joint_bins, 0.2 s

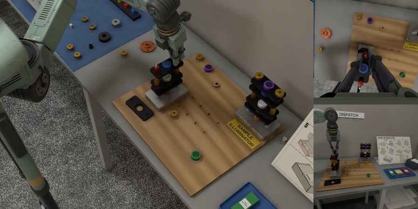R joints -33 110 72 113 79 98 -88, 648 -185 993, 24 3 -97, 9 -100 -1, 14. Torso joints 618. Base. Camera 35 -824 1909, 38 46 -80, 76 -65 -1

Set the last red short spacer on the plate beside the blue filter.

128 128 129 129 129 127 128 57 128 128 128 128
